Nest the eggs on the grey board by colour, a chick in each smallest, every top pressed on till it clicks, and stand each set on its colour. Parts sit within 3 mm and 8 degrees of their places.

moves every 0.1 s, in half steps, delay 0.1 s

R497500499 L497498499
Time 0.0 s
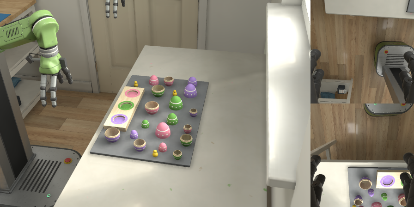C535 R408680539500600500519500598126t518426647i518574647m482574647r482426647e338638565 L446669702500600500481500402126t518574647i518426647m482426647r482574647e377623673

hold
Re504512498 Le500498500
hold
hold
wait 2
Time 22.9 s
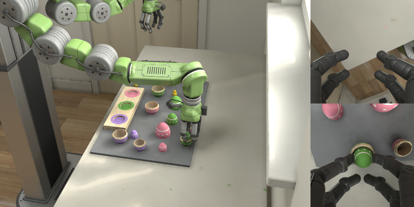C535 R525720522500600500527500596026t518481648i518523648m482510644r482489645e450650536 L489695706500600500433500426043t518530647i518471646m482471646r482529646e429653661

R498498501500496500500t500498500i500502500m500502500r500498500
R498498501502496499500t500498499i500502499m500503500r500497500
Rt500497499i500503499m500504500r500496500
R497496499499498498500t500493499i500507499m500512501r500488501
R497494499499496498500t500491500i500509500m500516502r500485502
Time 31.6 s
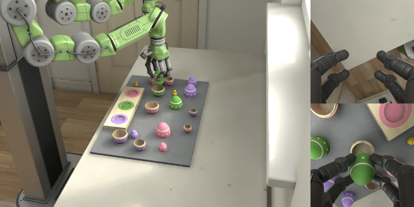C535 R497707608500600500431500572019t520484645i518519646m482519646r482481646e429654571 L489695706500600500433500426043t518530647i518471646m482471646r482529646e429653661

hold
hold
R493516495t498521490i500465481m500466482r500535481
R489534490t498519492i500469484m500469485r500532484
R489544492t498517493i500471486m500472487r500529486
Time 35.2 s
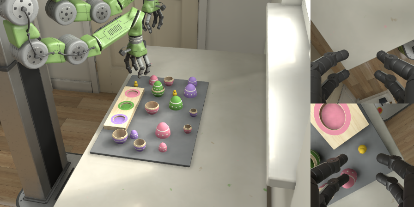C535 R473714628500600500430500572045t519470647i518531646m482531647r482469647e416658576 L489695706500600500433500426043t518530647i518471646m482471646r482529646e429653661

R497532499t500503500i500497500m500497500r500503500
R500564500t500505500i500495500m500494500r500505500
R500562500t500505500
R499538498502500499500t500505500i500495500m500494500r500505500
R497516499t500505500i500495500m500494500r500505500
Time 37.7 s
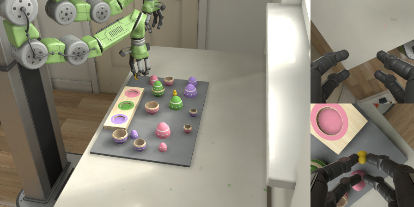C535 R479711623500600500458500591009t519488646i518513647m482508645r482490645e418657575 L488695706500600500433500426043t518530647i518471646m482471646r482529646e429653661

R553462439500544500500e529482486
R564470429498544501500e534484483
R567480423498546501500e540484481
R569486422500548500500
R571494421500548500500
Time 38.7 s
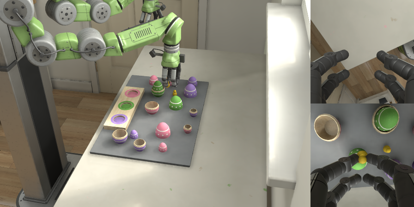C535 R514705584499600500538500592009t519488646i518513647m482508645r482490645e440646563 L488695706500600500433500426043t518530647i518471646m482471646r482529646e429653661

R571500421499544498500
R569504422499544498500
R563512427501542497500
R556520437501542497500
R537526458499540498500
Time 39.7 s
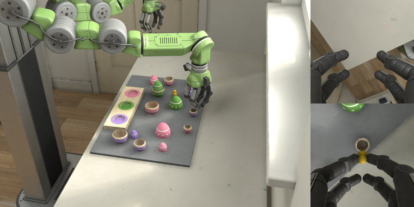C535 R535712561500600500583500556009t519488646i518513647m482508645r482490645e459635554 L488695706500600500433500426043t518530647i518471646m482471646r482529646e429653661

R494520505
R490538511
R490530511
R495514504
R496514500
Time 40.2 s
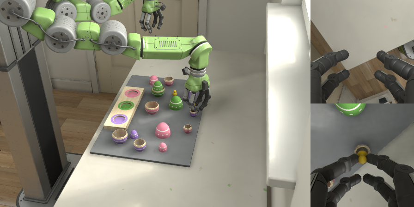C535 R534718563500600500583500556009t519488646i518513647m482508645r482490645e459637555 L489695706500600500433500426043t518530647i518471646m482471646r482529646e429653661

R495522498
R496516497
hold
hold
hold
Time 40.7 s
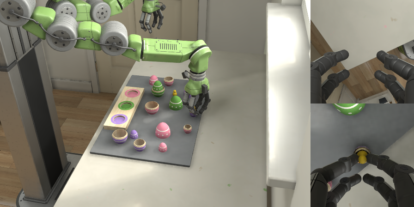C535 R534721563500600500583500556009t519488646i518513647m482508645r482490645e459638555 L488695706500600500433500426043t518530647i518471646m482471646r482529646e429653661

hold
hold
hold
R495496498
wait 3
R496498500502502499500t500502499
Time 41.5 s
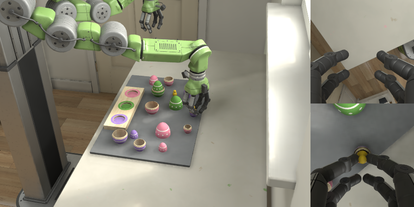C535 R533721563500600500583500556009t519488646i518513647m482508645r482490645e459638555 L488695706500600500433500426043t518530647i518471646m482471646r482529646e429653661

Rt500501500i500499500
R496498497500504500500t500499500i500501500m500501500r500499500
R496498497t500499500i500502500m500502500r500498500
R495498498500504500500t500498500i500502500m500503500r500497500
Rt500497500i500503500m500503500r500497500
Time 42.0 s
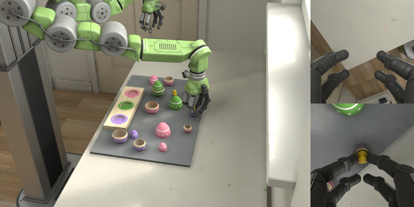C535 R533721563500600500584500554012t519487646i518515647m482510645r482489645e459638555 L489695706500600500433500426043t518530647i518471646m482471646r482529646e429653661

R497494499500504500500t500494500i500505500m500508501r500493501
R496488500500504500500t500489500i500510500m500514501r500487501
R485470510500508500500t500485500i500514499m500518501r500482501e482514504
R468452526500512500500t500483500i500517500m500520501r500480501
R439456558500518500500t500487500i500514500m500515501
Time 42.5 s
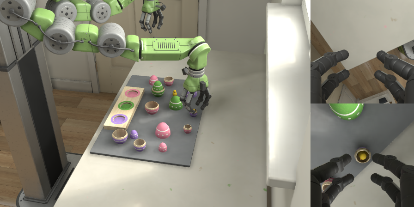C535 R529714567500600500588500547048t519468647i518531647m482531646r482469646e454641556 L489695706500600500433500426043t518530647i518471646m482471646r482529646e429653661

R416472583500522500500m500510500
R416488583500522500500r500496500
R432494566500518500500m500502500
R462500536501512502500
hold
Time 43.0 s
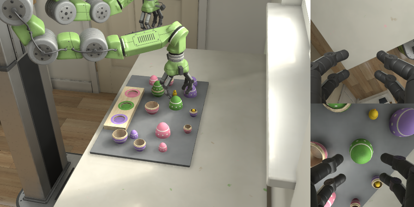C535 R514712584501600500595499533058t519463647i518537647m482537647r482463647e439647563 L488695706500600500433500426043t518530647i518471646m482471646r482529646e429653661

R498500501
hold
hold
hold
hold
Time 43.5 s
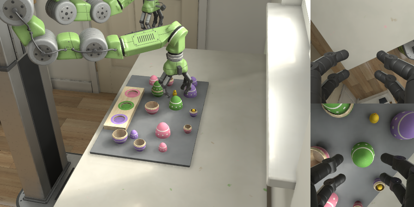C535 R514712584500600500595500533058t519463647i518537647m482538647r482463647e439647563 L488695706500600500433500426043t518530647i518471646m482471646r482529646e429653661

hold
hold
R500524500
R498548501
R497560499
R497556499
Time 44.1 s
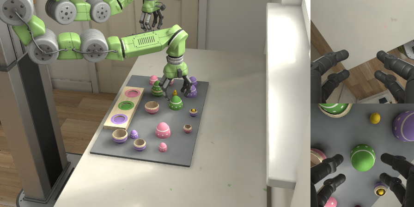C535 R514718584500600500595500533059t519463647i518537647m482538647r482463647e440650563 L488695706500600500433500426043t518530647i518471646m482471646r482529646e429653661

R497546499
R497532499
R497516499
hold
hold
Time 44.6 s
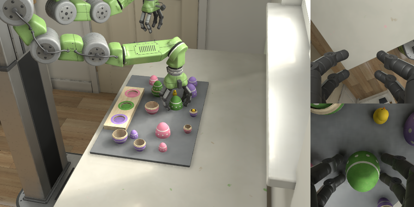C535 R514728584500600500595500533059t519463647i518537647m482538647r482463647e440652563 L488695706500600500433500426043t518530647i518471646m482471646r482529646e429653661

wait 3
R498500496
hold
R499498498
hold
hold
Rt500506500i500494500m500494500r500506500
Rt500511500i500489500m500489500r500511500
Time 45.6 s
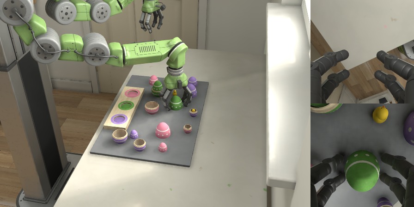C535 R514728584500600500595500533057t519464647i518537647m482537647r482463647e440652563 L488695706500600500433500426043t518530647i518471646m482471646r482529646e429653661

Rt500512500i500488500m500488500r500512500
Rt500511500i500488500m500488500r500512500
Rt500507498i500488497m500489497r500511497
Rt500519493i500472489m500472490r500527490
Rt500529487i500458479m500458479r500540480
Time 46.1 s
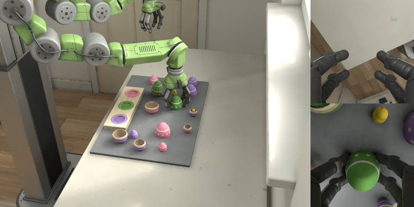C535 R514728584500600500595500533038t519473646i518527647m482528646r482473646e440652563 L488695706500600500433500426043t518530647i518471646m482471646r482529646e429653661

Rt499530486i500458478m500458479r500541479
R497496499t499529487i500459479m500459480
R497492499r500540480
R497476499500504500500
R494452501500512500500
R484428512500518500500
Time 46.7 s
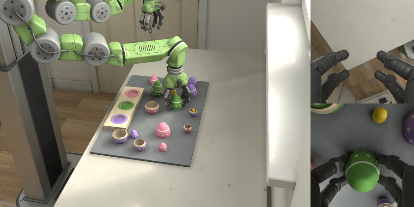C535 R514724584500600500595500530037t519474646i518527646m482527646r482473646e439650563 L489695706500600500433500426043t518530647i518471646m482471646r482529646e429653661

R467414529500522500500
R449420551500526500500
R430446572501526502500
R426474576501526502500
R436492564499524503500
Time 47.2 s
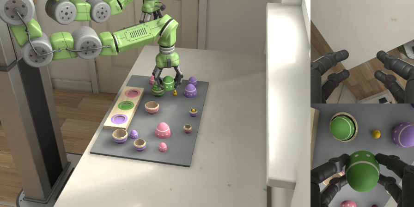C535 R502707597501600500600499509037t519474646i518527646m482527646r482473646e429646567 L488695706500600500433500426043t518530647i518471646m482471646r482529646e429653661

R458498542501518502500
R480500519501510502500
hold
hold
hold
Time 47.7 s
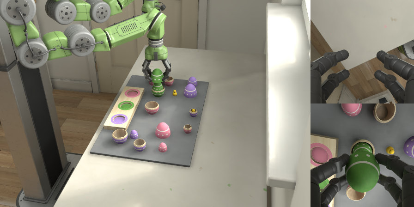C535 R495707604500600500600500498037t519474646i518527646m482527646r482473646e426645569 L489695706500600500433500426043t518530647i518471646m482471646r482529646e429653661

R499512507
R499526516
R497544512
R497552504
R497546499
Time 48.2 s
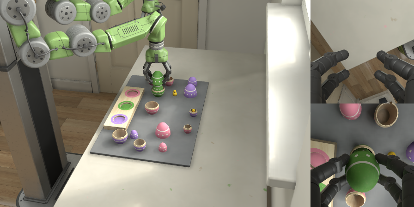C535 R495715607500600500600500498037t519474646i518527646m482527646r482473646e427648570 L488695706500600500433500426043t518530647i518471646m482471646r482529646e429653661

R499528498
R496522497
R493522495
R491522495
R491528495
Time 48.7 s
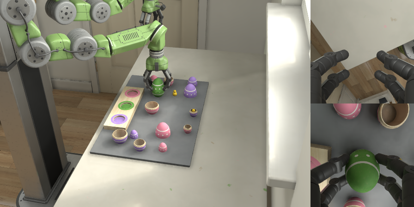C535 R495720607501600500600499498037t519474646i518527646m482528646r482473646e427651570 L488695706500600500433500426043t518530647i518471646m482471646r482529646e429653661

hold
R491526495
hold
hold
R491494495499502503500
R489464490499506503500
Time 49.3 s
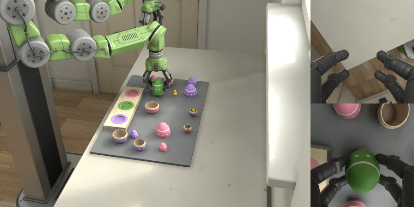C535 R495720606501600500600499498037t519474646i518527646m482528646r482473645e427651570 L488695706500600500433500426043t518530647i518471646m482471646r482529646e429653661

R469444473501512502500
R440442449500518500500
R415460430500522500500e417510447
R406476421500524500500e409528444
R403490418499524503500
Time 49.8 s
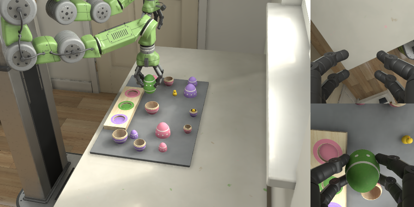C535 R479709593501600501598499481037t519474646i518527646m482528646r482473645e409652559 L488695706500600500433500426043t518530647i518471646m482471646r482529646e429653661

R407496423499522503500
R424498435499522503500
R443500452499520503500
R467500474499512503500
R486500489
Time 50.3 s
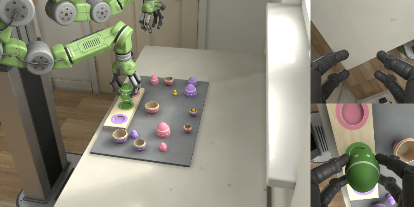C535 R462709579501600501594500465037t519474646i518527646m482528646r482473645e390653550 L488695706500600500433500426043t518530647i518471646m482471646r482529646e429653661

hold
hold
hold
R497498499
R500510504t499524491i500463484m500464484r500535485e504516503 Le500498500
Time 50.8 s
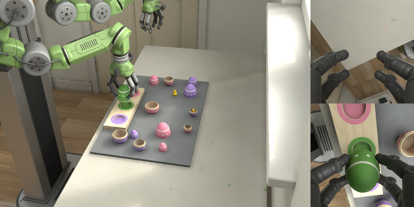C535 R461709579500600501594500465037t519474646i518527646m482528646r482473645e390653550 L489695706500600500433500426043t518530647i518471646m482471646r482529646e429653661

R502534513t499522492i500467486m500467486r500532487
R502540514t499520493i500469488m500470488r500529489
R499528507499500498500t499519494i500471489m500472489r500528490
R498514501t499518494i500473490m500473490r500526491
R497504499t499517494i500474491m500474491
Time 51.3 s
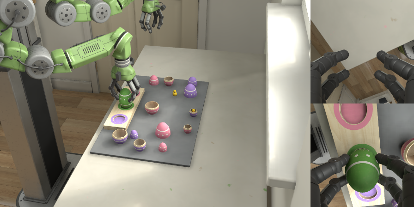C535 R462716581500600500593500465038t519473646i518528646m482528646r482473646e391657550 L489695706500600500433500426043t518530647i518471646m482471646r482529646e429653661

Ri500475491m500475491r500525491
hold
Rt499517495m500476492r500524492
Rt500508498i500487497m500487497r500513497
R497500499500502500500t501500500i500499500m500499500r500501500
R497500499500504500500t500499500i500501500m500501500r500499500e500506500
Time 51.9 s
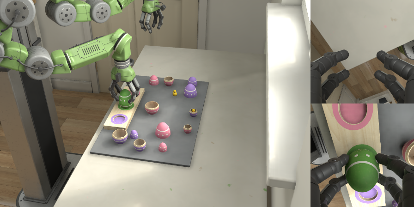C535 R462717581500600500593500464041t520472646i518529647m482529647r482471646e391657550 L489695706500600500433500426043t518530647i518471646m482471646r482529646e429653661

Rt500499500i500501500m500501500r500499500e503512501 Le500500500
R499498498500502500500t499498500i500502500m500502500r500499500
R499496498500504500500t500498500i500502500m500502500r500498500
R497496499500504500500t499491500i500509500m500509500r500491500
R497496499500504500500t499491500r500491500
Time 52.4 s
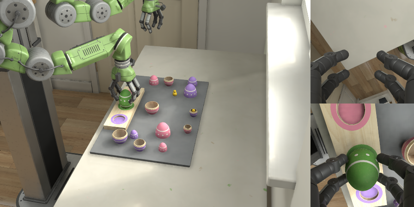C535 R462716581500600500592500461053t519466646i518534647m482534647r482466647e392658550 L489695706500600500433500426043t518530647i518471646m482471646r482529646e429653661

R496482497t499493500r500493500
R496458497t500498500
R503442501502502499500i500501500m500501500r500499500
R512442506500504500500
R538454515500508500500
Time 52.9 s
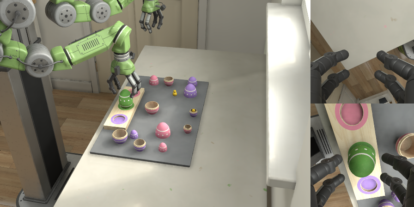C535 R463706582500600500591500459061t519461646i518539647m482539647r482461646e393654551 L488695706500600500433500426043t518530647i518471646m482471646r482529646e429653661

R573470531500510500500
R598484542500514500500
R609492545500516500500
R610496544502516499500
R611498546501516497500
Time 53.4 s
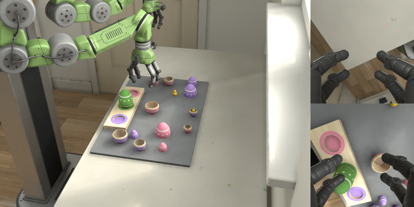C535 R491702593499600500584501446061t519461646i518539647m482539647r482461646e418648562 L489695706500600500433500426043t518530647i518471646m482471646r482529646e429653661

R604510545501516497500
R593530541501514497500
R572548530500514496500
R541558516502514495500
R514548506502510495500
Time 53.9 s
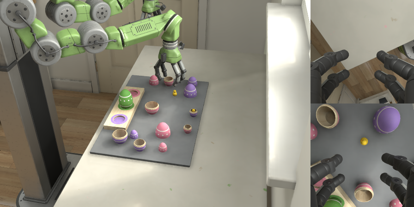C535 R510710601499600499577501436061t519462646i518539647m482539647r482461646e440644571 L489696706500600500433500426043t518530647i518471646m482471646r482529646e429653661

R500524500
hold
hold
hold
hold
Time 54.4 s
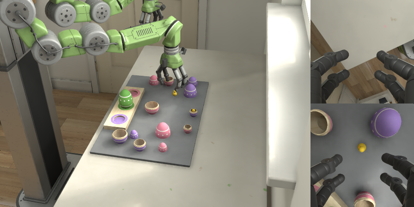C535 R510714601500600500576500435061t519461646i518539647m482539647r482461646e439646571 L488695706500600500433500426043t518530647i518471646m482471646r482529646e429653661

hold
R499500498
hold
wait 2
R496532502t500506500i500494500m500494500r500506500
R496564502500502500500t500511500i500489500m500489500r500511500
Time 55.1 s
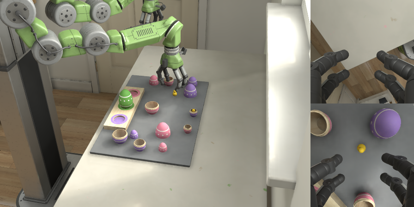C535 R511716601501600500576500435059t519463646i518538647m482538647r482462647e440646571 L488695706500600500433500426043t518530647i518471646m482471646r482529646e429653661

R496562500t500512500i500488500m500488500r500512500
R499538498t500512500i500488500m500488500r500512500
R497516499t500502499i500496499m500496499r500504499
Rt500508498i500488497m500488497r500512497
R497498499t500503500i500496500m500496500r500504500
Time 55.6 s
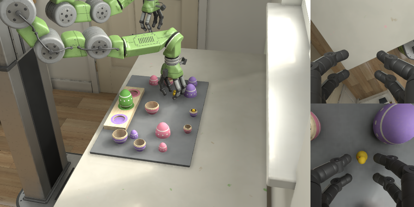C535 R511726602500600500575500434033t519475646i518525646m482525646r482475646e440650571 L489695706500600500433500426043t518530647i518471646m482471646r482529646e429653661

Rt500504500i500494499m500494499r500505499
Rt500509497i500487496m500487496r500513496
Rt500502501i500498501m500498501r500502501
Rt500502501i500499502m500499502r500500502
Rt500500502i500501503m500501503r500498503
